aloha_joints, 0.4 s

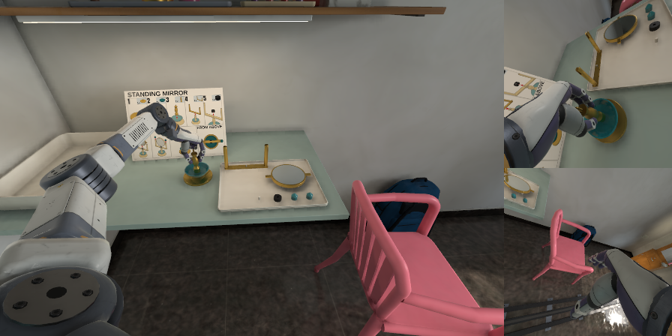R joints 81 73 -43 132 85 -95 46, 419 -269 304, 0 0 -100, 99 17 0, 96, tips 15 -12 123, 21 106 124, 4 106 125, -13 107 122, -28 104 102. L joints 57 67 -43 46 97 -67 -50, 571 648 87, 0 0 -100, -95 31 0, 18, tips 15 -29 124, 24 -62 125, 6 -61 126, -10 -42 56, -22 -41 51. Torso joints 642. Base. Head 36 36. Camera 121 52 569, 65 47 -59, 59 -81 0
[0.990, 1.172, -0.749, 0.802, 1.702, -1.168, -0.873, 0.19, 0.015, -0.029, 0.124, 0.024, -0.062, 0.125, 0.006, -0.061, 0.126, -0.010, -0.042, 0.056, -0.022, -0.041, 0.051, 1.405, 1.266, -0.759, 2.312, 1.488, -1.655, 0.811, 1.00, 0.015, -0.012, 0.123, 0.021, 0.106, 0.124, 0.004, 0.106, 0.125, -0.013, 0.107, 0.122, -0.028, 0.104, 0.102, 0.642, 0.000, 0.000, 0.000, 0.629, 0.632]

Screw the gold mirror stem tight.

[0.975, 1.186, -0.753, 0.832, 1.693, -1.146, -0.808, 0.17, 0.015, -0.029, 0.124, 0.024, -0.062, 0.125, 0.006, -0.061, 0.126, -0.011, -0.043, 0.055, -0.021, -0.041, 0.051, 1.406, 1.268, -0.758, 2.313, 1.489, -1.655, 0.812, 1.00, 0.015, -0.012, 0.123, 0.021, 0.106, 0.124, 0.004, 0.106, 0.125, -0.013, 0.107, 0.122, -0.028, 0.104, 0.102, 0.642, 0.000, 0.000, 0.000, 0.627, 0.632]
